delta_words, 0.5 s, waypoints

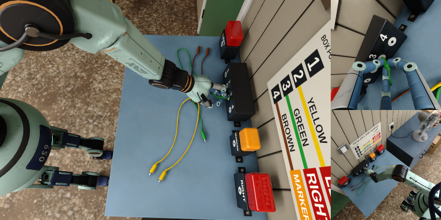R 206 585 301, 85 52 -3, -52 85 1, 8, tips 0 -13 146, 10 6 146, -9 6 146. Base. Camera 628, 0 92 39, 100 0 0

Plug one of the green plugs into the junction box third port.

R right 12 tipaway 0 open 11t500524485i471483476m528483476 B500500500
